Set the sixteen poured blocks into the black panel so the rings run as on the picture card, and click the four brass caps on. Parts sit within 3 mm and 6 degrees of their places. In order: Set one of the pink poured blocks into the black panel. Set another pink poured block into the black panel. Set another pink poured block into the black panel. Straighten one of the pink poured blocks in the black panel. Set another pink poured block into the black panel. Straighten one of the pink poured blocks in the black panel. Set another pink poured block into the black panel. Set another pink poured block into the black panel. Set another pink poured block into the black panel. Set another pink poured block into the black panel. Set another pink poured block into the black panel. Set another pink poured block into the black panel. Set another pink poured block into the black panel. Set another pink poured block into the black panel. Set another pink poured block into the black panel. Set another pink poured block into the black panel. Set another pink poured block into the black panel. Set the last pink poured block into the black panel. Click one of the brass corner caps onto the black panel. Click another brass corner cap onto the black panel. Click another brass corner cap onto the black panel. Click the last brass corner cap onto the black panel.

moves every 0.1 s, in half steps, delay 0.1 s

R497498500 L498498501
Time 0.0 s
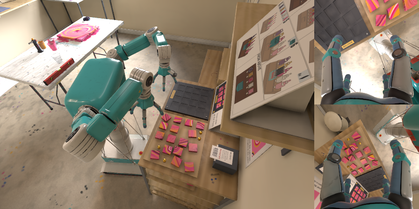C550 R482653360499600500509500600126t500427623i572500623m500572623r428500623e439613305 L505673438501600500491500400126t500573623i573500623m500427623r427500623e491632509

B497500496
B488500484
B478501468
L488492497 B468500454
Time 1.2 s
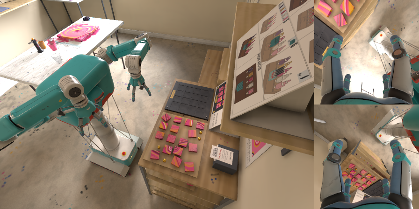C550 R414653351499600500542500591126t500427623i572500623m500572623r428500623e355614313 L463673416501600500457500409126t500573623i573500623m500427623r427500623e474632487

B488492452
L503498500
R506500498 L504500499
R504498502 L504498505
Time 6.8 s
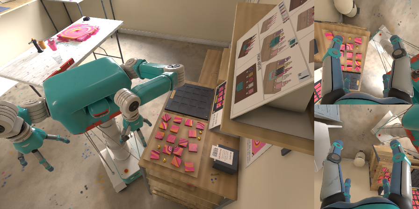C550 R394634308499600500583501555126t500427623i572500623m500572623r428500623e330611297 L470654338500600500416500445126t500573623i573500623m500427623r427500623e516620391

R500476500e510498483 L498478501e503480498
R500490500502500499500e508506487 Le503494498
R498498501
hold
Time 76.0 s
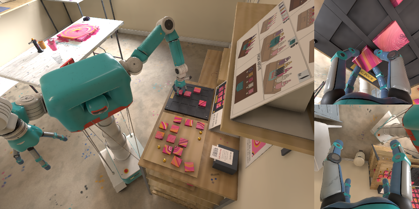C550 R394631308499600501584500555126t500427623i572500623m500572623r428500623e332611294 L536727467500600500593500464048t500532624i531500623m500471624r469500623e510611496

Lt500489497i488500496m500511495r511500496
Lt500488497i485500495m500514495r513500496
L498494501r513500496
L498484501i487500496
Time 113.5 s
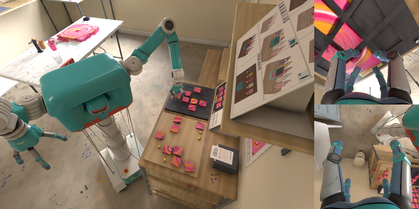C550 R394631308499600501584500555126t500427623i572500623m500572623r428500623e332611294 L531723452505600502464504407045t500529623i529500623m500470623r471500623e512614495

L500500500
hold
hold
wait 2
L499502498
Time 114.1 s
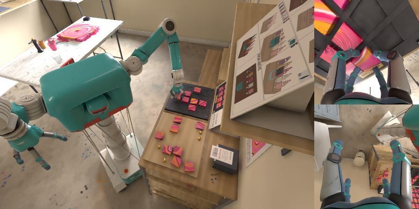C550 R394631308499600501584500555126t500427623i572500623m500572623r428500623e332611294 L531724452505600503464504407045t500529623i529500623m500470623r471500623e513614495

L499508498
L498508501
L498506501
L497504500
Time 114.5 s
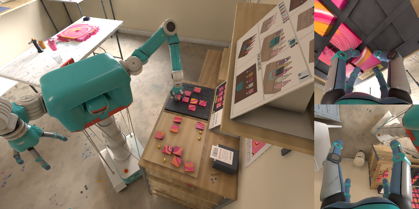C550 R394631308499600501584500555126t500427623i572500623m500572623r428500623e332611294 L531726452505600503464505407045t500529623i529500623m500470623r471500623e514615494

L496502498498500501500
L498504501496500508500
L501504502495500511500
L503502500498500507500
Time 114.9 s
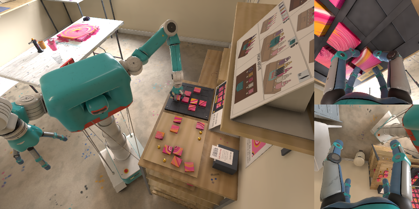C550 R394631308499600501584500555126t500427623i572500623m500572623r428500623e332611294 L530727452503600501464502407045t500529623i529500623m500470623r471500623e515615493

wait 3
Lt500495499i494500499m500507498r506500498
Lt500500501i500500501m500501500r501500500
Lt500502500i502500500m500499500r499500500
Lt500503500i503500500m500497500r497500500
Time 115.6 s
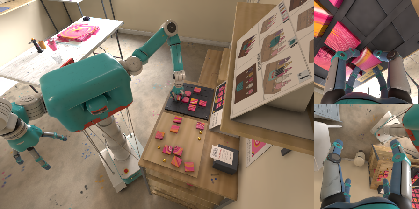C550 R394631308499600501584500555126t500427623i572500623m500572623r428500623e332611294 L530727452500600500464500407048t500530624i530500623m500469623r469500623e515615493

Lt500502499
hold
Li503500500
Li504500500m500498500
L500496503m500497500
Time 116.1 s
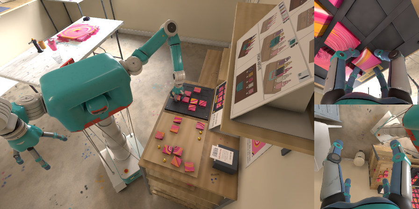C550 R394631308499600501584500555126t500427623i572500623m500572623r428500623e332611294 L530727452500600500464500407050t500532623i530500622m500468623r467500623e515615493

L500494503r501500500
L500490500i504500501
L500484500
L498476497498502501500t500501500i500500501m500500501r499500500
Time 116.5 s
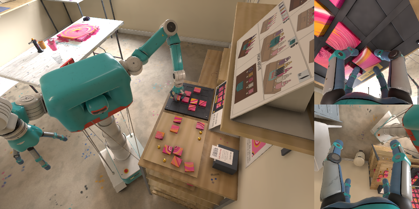C550 R394631308499600501584500555126t500427623i572500623m500572623r428500623e332611294 L530725452500600500464500407053t500532623i534500623m500466623r468500623e514615494

L497470490500508500500i499500500
L495472469500522500500m500501500
L491480437500542500500
L486488406500564500500
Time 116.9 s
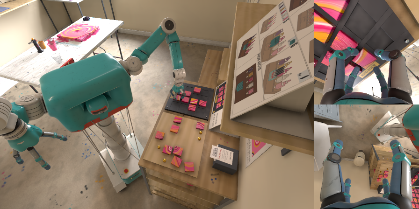C550 R394631308499600501584500555126t500427623i572500623m500572623r428500623e332611294 L529720447500600500453500412053t500533623i534500623m500466623r467500623e512614495

L482494381500580500500
L482498367501590502500
L479500364500592503500
L479500364498592501500e565546393
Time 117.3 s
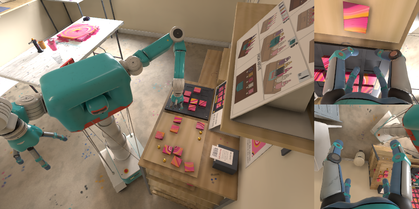C550 R394631308499600501584500555126t500427623i572500623m500572623r428500623e332611294 L525720417500600500406500465053t500533623i533500623m500467623r467500623e530625476

L479500367500590500500e554542381
L482502377500584500500e539532384
L482506394498572501500
L488506427498550501500
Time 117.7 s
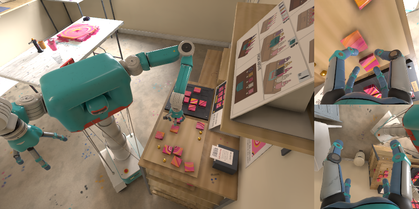C550 R394631307499600501584500555126t500427623i572500623m500572623r428500623e332611294 L521720392500600500402500521053t500533623i533500623m500467623r467500623e538631456

L493506460500530500500
L497504485499514498500
L498502497
L498500501
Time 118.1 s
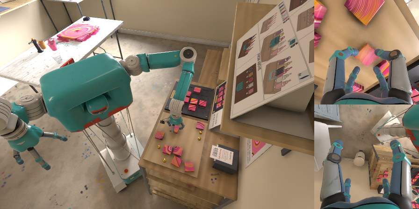C550 R394631307499600501584500555126t500427623i572500623m500572623r428500623e332611294 L520722384500600500409500541053t500533623i533500623m500467623r467500623e540635446

hold
hold
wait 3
L500504503
L500508503
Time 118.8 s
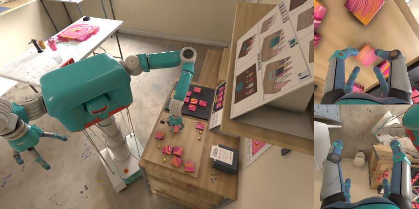C550 R394631307499600501584500555126t500427623i572500623m500572623r428500623e332611294 L520723384500600500408500540053t500533623i533500623m500467623r467500623e540635446

L500514503
L498518501
L498516501
L498510501
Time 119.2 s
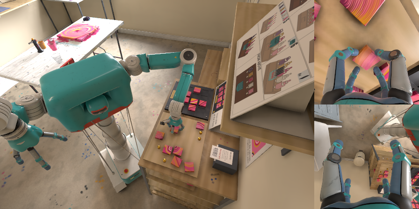C550 R394631307499600501584500555126t500427623i572500623m500572623r428500623e332611294 L519726384500600500408500540053t500533623i533500623m500467623r467500623e540637445

hold
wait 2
Lt500496500i496500500m500504500r504500500
hold
Li496500500m500504500r504500500
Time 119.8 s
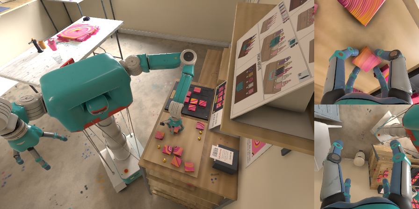C550 R394631307499600501584500555126t500427623i572500623m500572623r428500623e332611294 L519727384500600500408500540049t500531623i532500623m500468623r468500623e540638444

Lt500501500i499500500m500499500r504500500
Lt500498499i496500499m500504499r503500499
Lt500494498i491500497m500510497r508500497
Lt500490498i486500496m500515496r513500496
Lt500491498m500513496
L498492501
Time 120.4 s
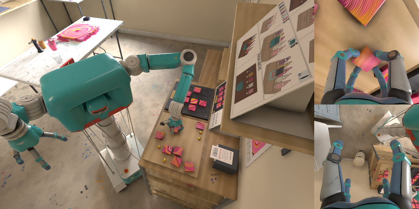C550 R394631307499600501584500555126t500427623i572500623m500572623r428500623e332611294 L519727384500600500408500540045t500529623i530500623m500470623r471500622e540638444

L498482501
L501472504500496500500
L504464509500492500500
L510464527500474500500
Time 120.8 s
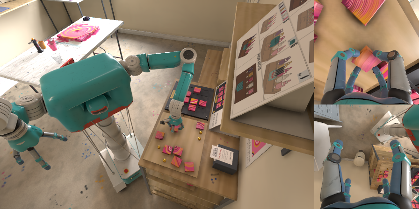C550 R394631307499600501584500555126t500427623i572500623m500572623r428500623e332611294 L520722385500600500407500538045t500529623i530500623m500470623r471500623e540635447

L519472553500450500500
L528484579497426500500
L538494599497404500500
L542496608497394500500
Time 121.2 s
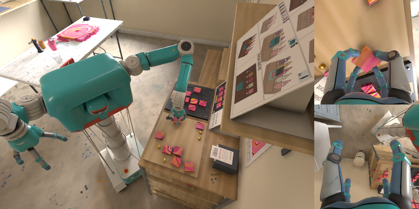C550 R394631307499600501584500555126t500427623i572500623m500572623r428500623e332611294 L526719401500600499401500484045t500529623i530500623m500470623r471500623e536629464

L542496611497392500500
L543496612498390501500
L543498612498390501500
L544498614497390500500
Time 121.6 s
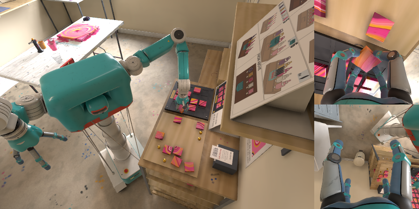C550 R394631308499600501584500555126t500427623i572500623m500572623r428500623e332611294 L536719425501600498446498416045t500529623i530500623m500470623r471500623e525621483

L544496614497390500500e445470557
L543496612497390502500
L543498612497390502500
L542500615497390502500
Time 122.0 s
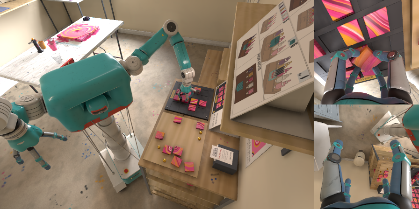C550 R394631308499600501584500555126t500427623i572500623m500572623r428500623e332611294 L545719447501600496518496402045t500529623i530500623m500470623r471500623e516616492

L543500610497392502500
L539504600497402502500
L533510585497416502500e493504508
L522514561498440501500
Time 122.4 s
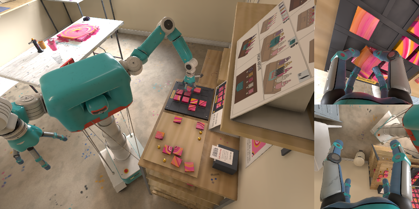C550 R394631308499600501584500555126t500427623i572500623m500572623r428500623e332611294 L554720470502600495582496443045t500529623i530500623m500470623r471500623e510613496

L513514535500466500500
L505512516500486500500
L501510504
hold
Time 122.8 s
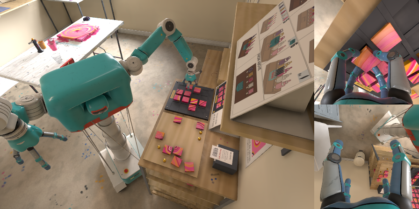C550 R394631308499600501584500555126t500427623i572500623m500572623r428500623e332611294 L557724476502600495593496465045t500529623i530500623m500470623r471500623e512615496

L500500500
hold
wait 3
L500502500
L499508498
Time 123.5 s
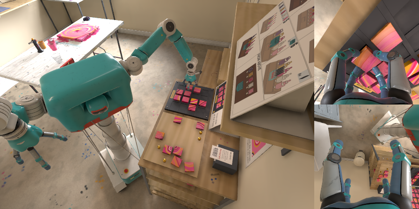C550 R394631308499600501584500555126t500427623i572500623m500572623r428500623e332611294 L557724476502600495593496464045t500529623i530500623m500470623r471500623e512615496

L499510498
L500506500
L500502503
L498502504501500502500
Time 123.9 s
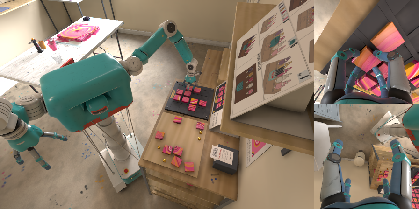C550 R394631308499600501584500555126t500427623i572500623m500572623r428500623e332611294 L557726476502600495593496464045t500529623i530500623m500470623r471500623e513616495

L498504501507500502500
L502504499510500503500
L502502496507500502500
hold
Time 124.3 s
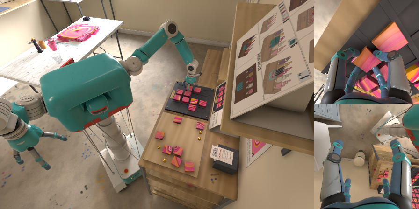C550 R394631307499600501584500555126t500427623i572500623m500572623r428500623e332611294 L557727476500600500593500464045t500529623i530500623m500470623r471500622e515616493

L500500500
hold
Lt500493498i490500497m499509498r508500498
Lt500498499i497500499m500503499r503500499
Lt500501500i501500500m500499500r499500500
Lt500502500i502500500m500498500r498500500
Lt500503500i502500500m500498500r497500500
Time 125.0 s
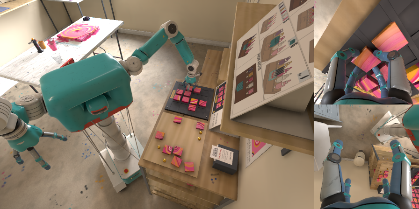C550 R394631308499600501584500555126t500427623i572500623m500572623r428500623e332611294 L557727476500600500593500464048t500530623i531500623m500469623r470500622e515616493

Lt500502500
Li501500500
L500496500
L500492500r496500501
L500486500
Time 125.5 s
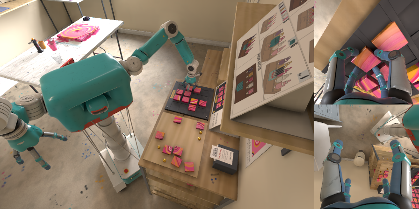C550 R394631308499600501584500555126t500427623i572500623m500572623r428500623e332611294 L557727476500600500593500464051t500532623i533500623m500467623r469500622e515616493

L498480501
L496472495r499500500
L493468483t500501500m500499500
L482474459
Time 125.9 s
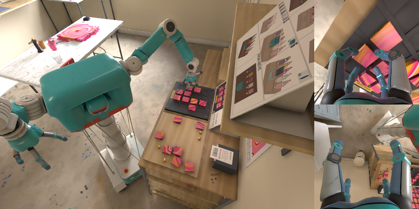C550 R394631308499600501584500555126t500427623i572500623m500572623r428500623e332611294 L557722475500600500593500464052t500532623i533500623m500467623r467500623e513615495

L472484431
L462492404
L454498387501502502500i501500500
L452500381
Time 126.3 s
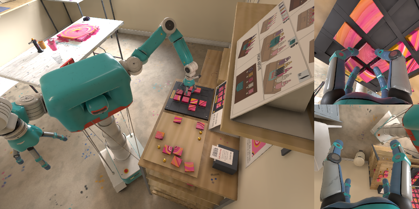C550 R394631308499600501584500555126t500427623i572500623m500572623r428500623e332611294 L548720455500600500593500463053t500533623i533500623m500467623r466500623e514614493

L452500377
L450498378498500501500
L450498378
L451500379499502498500
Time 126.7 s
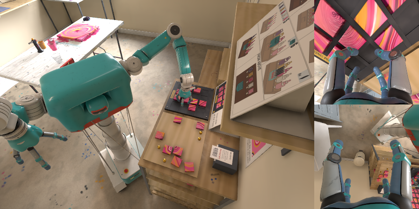C550 R394631308499600501584500555126t500427623i572500623m500572623r428500623e332611294 L538720431500600500593500462053t500533623i534500623m500467623r466500623e522619487

L452504381e556544424
L459504396e548536423
L467506418e535530430
L479508451
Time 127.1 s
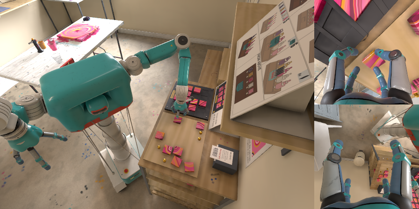C550 R394631307499600501584500555126t500427623i572500623m500572623r428500623e332611294 L528721405501600500592500461053t500533623i534500623m500467623r466500623e535629467

L488506477
L494502492498500501500
L497502500
hold
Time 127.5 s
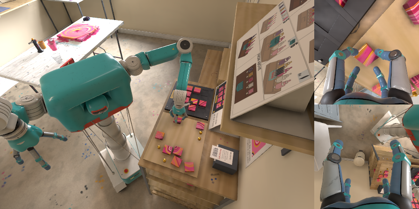C550 R394631308499600501584500555126t500427623i572500623m500572623r428500623e332611294 L526722402500600500592500462053t500533623i534500623m500467623r466500623e536631464

hold
L501498502
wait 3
L498502501
L498508501
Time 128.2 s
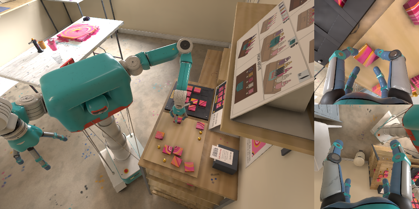C550 R394631307499600501584500555126t500427623i572500623m500572623r428500623e332611294 L527722402500600500592500461053t500533623i534500623m500467623r466500623e536631464

L501514502
L501516502
L500514503
L498510501
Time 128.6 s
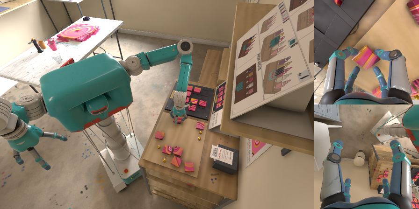C550 R394631307499600501584500555126t500427623i572500623m500572623r428500623e332611294 L527726402500600500592500461053t500533623i534500623m500467623r466500623e537633463

L500504500
L500500500
hold
hold
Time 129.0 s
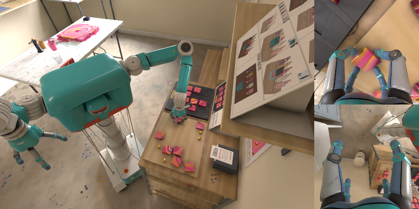C550 R394631307499600501584500555126t500427623i572500623m500572623r428500623e332611294 L527727402500600500592500461053t500533623i534500623m500467623r466500623e537634462

Lt500497500i496500500m500504500r503500500
Lt500496500i495500500m500505500r504500500
Lt500496500i495500500r504500500
Lt500496500i495500500m500502500r504500500
Lt500499500i497500499m500503499r502500500
Lt500495498i492500497m500509497r507500498
Lt500492497i487500495m500514495r513500496
